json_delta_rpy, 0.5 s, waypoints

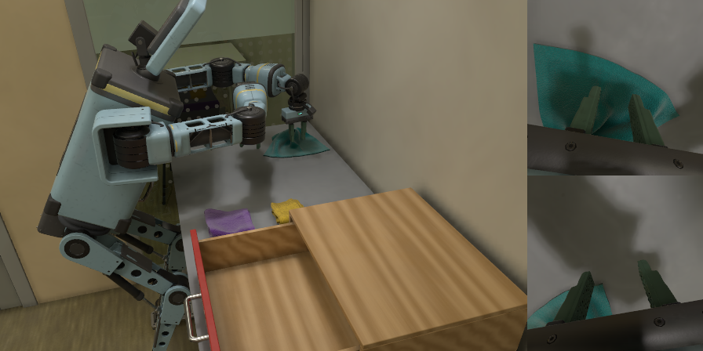R 454 131 73, 0 0 -100, -85 53 0, 56. L 642 129 73, 0 0 -100, -99 -12 0, 36. Base. Camera 173 -1350 793, 19 85 -50, 97 -24 -5

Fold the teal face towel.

{"right": {"position": {"x": 0.3, "y": -0.8, "z": -0.2}, "rotation": {"roll": 0.0, "pitch": 0.1, "yaw": 0.0}}, "left": {"position": {"x": 0.3, "y": -0.8, "z": -0.3}}, "base": {"forward": 79.4, "left": 41.3, "turn_left": -4.2}}
